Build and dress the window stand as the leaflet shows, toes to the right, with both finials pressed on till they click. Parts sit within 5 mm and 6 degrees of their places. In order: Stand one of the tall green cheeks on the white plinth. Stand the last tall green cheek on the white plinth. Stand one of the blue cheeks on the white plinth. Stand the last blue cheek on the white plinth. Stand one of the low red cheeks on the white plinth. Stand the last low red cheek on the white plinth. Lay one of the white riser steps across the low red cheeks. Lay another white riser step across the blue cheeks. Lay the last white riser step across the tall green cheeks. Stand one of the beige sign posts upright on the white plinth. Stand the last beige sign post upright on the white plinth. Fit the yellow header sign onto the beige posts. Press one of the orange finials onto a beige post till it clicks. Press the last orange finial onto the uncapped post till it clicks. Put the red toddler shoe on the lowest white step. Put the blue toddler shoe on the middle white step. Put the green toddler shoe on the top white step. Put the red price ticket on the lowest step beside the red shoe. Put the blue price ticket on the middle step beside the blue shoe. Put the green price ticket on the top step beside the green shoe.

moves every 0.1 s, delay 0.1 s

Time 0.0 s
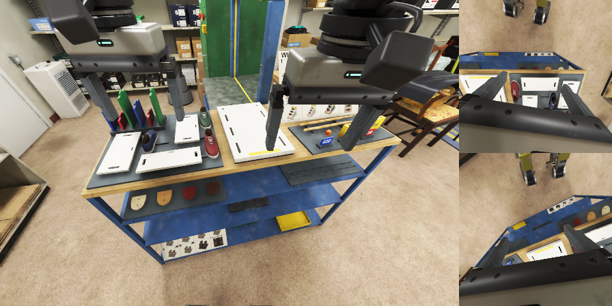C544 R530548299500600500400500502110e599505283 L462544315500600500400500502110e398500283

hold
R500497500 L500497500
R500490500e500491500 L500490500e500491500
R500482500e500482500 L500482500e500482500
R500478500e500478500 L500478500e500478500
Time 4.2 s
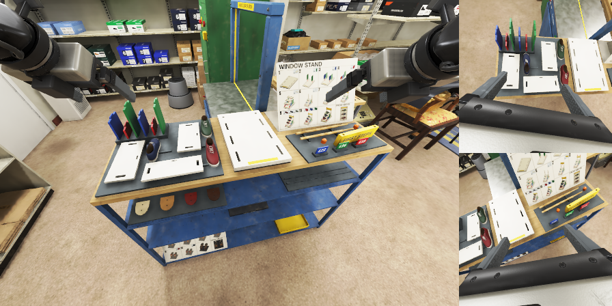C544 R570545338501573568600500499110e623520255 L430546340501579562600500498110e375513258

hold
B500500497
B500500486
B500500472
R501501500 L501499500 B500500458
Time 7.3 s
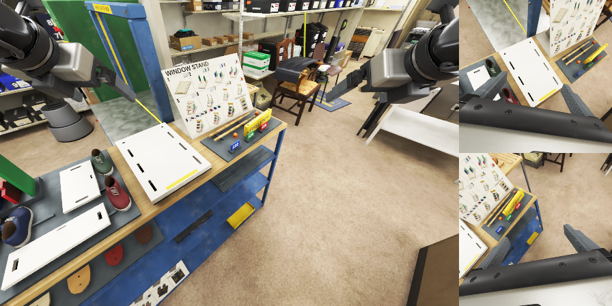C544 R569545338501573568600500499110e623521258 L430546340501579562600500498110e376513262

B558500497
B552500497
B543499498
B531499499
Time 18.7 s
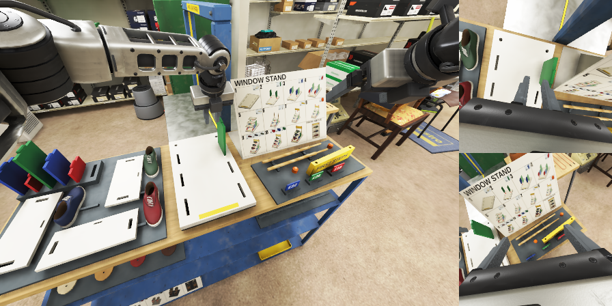C544 R569546338501573568600500499110e623521254 L478579367490595529595500532025e429516305

L440498483495500498500e446494482
L438499483495500498500e449496479
L438498484494500498500
L438498484494500499500
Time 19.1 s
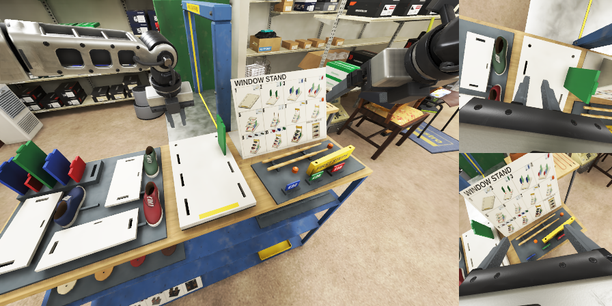C544 R569546338501573568600500499110e623521254 L451578360494597522595499532025e406515296

L439498484495500499500
L447499485495500499500
L455499488496500499500
L456498489497500499500
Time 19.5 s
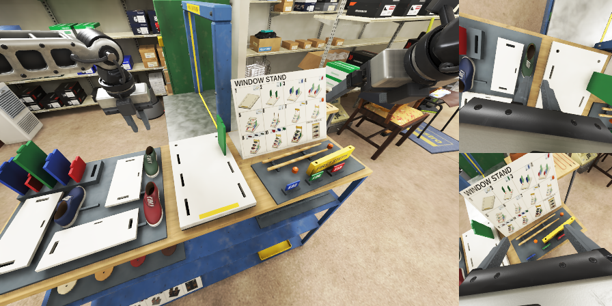C544 R569546338501573568600500499110e623521254 L428578354496599515595499532025e391518285

L450497487496500499500
L444496486496500499500e480502475
L440496485497500499500
L439497484497500499500
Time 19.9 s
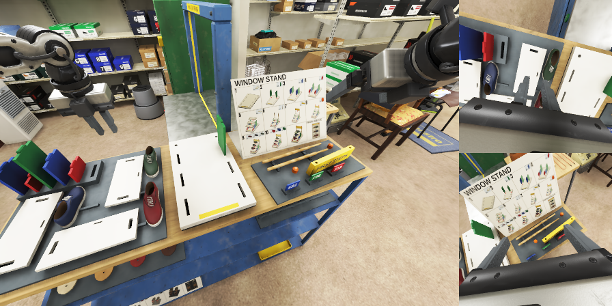C544 R569546338501573568600500499110e623521254 L403576348498599510595499532025e381520274

L438497484496500499500
L438497484496500500500
L439497484496500500500
L439497484497500499500
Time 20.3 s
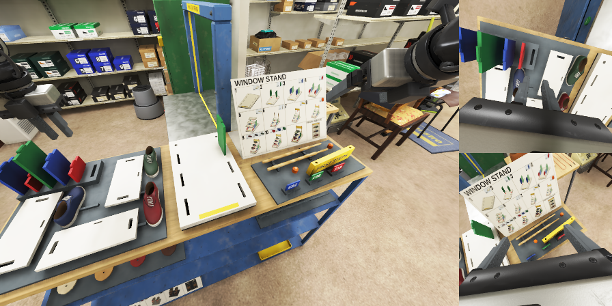C544 R569545338501573568600500499110e623521254 L376575341499600504595499532025e376523266

L441498485497500499500
L450500487497500500500
L463502491497500500500
L479504495
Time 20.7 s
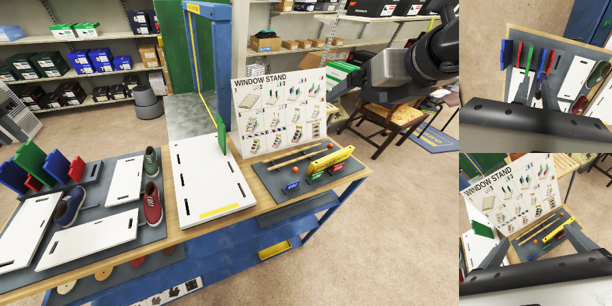C544 R569545338501573568600500499110e623521255 L354574335501600500595499532025e376524267

L493506499
L499504500
L500502501
hold
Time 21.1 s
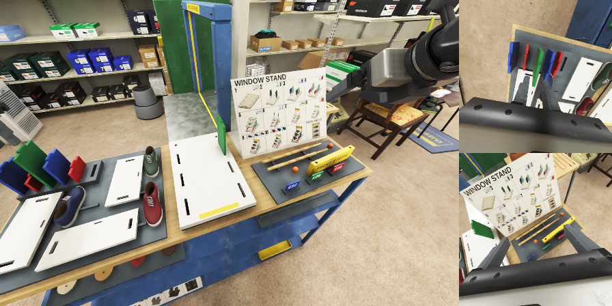C544 R569545338501573568600500499110e623521255 L352576335501600500595499532025e376525267

hold
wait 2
L501511500
L502522500500500501500e498504498
L501529500e499504499
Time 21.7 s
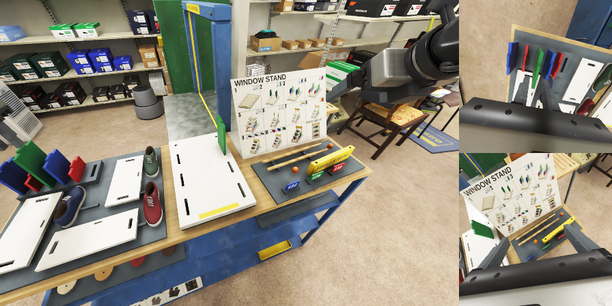C544 R569546338501573568600500499110e623521255 L352581335500600500595500532025e376526267

L501530500
L501523500
L499513500500500500476
L499505500
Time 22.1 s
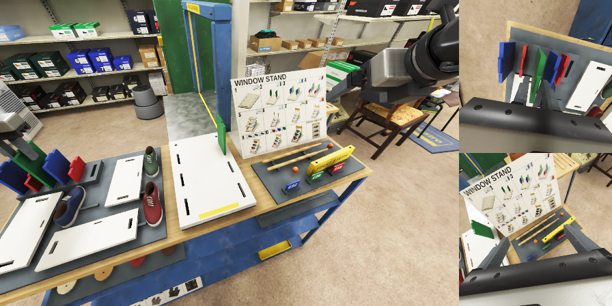C544 R569545338501573568600500499110e623521254 L353591335500600499595500532016e376528267

L500502501
hold
hold
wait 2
L500493500
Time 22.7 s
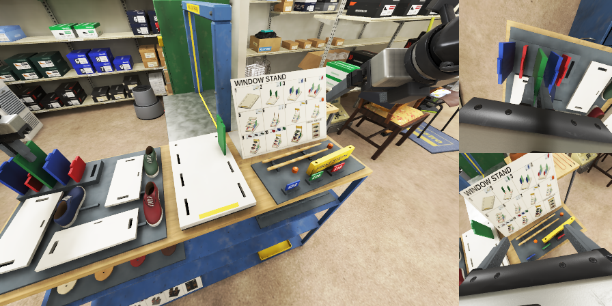C544 R569545338501573568600500499110e623521255 L352591335500600499595501532008e376528268

L500483500
L501472500
L501464500
L503452500
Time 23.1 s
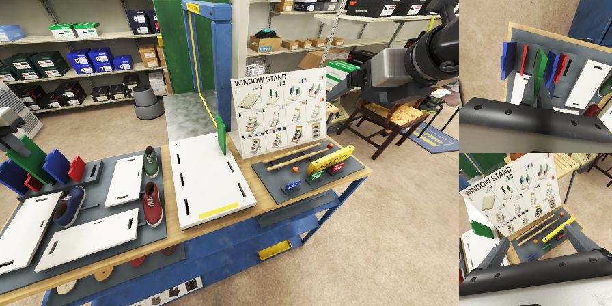C544 R569545338501573568600500499110e623521255 L353582335500600500595500532008e376525267

L505444500
L509447500
L513456501
L520469503
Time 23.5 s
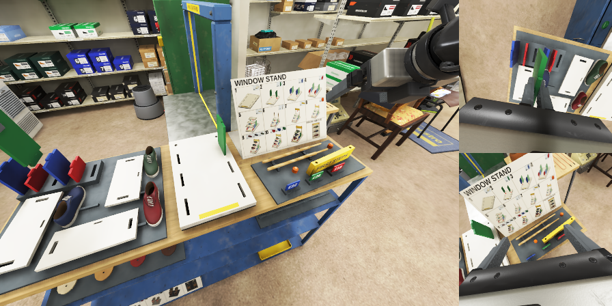C544 R569545338501573568600500499110e623521255 L356560335500600500595500532008e378518268

L528481504
L542492507
L554501509e501496499
L560509510e503496503
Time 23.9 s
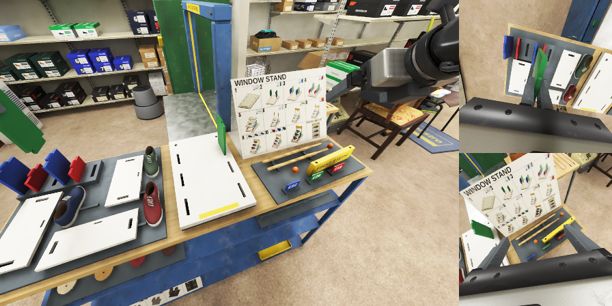C544 R569545338501573568600500499110e623520255 L371553337499600500595501532008e379515268

L561513511
L561517512
L561518513
L560519514501500499500
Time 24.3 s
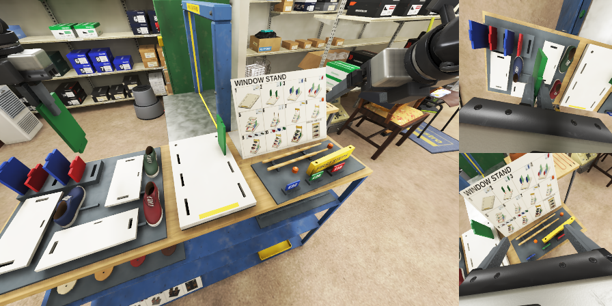C544 R569545338501573568600500499110e623521255 L398559342499600499595501532008e383515274

L559520515
L559520516e524497528
L558521518e529498531
L556522520e532502531
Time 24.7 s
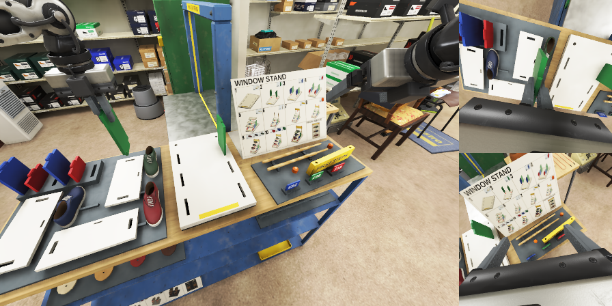C544 R569545338501573568600500499110e623520255 L424568348499600500595501532008e393514286

L554523520e535504530
L548521518
L539519515
L524518509
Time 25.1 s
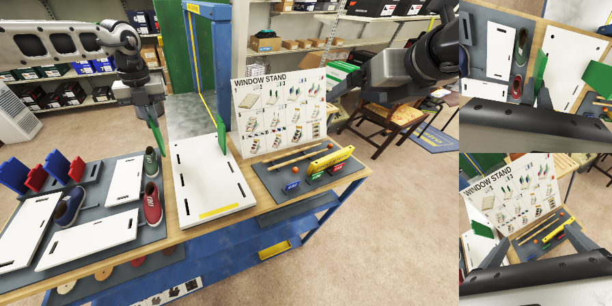C544 R569546338501573568600500499110e623521254 L446577356500600500595500532008e408517297

L510518504
L503515502
L500510501
L500506500
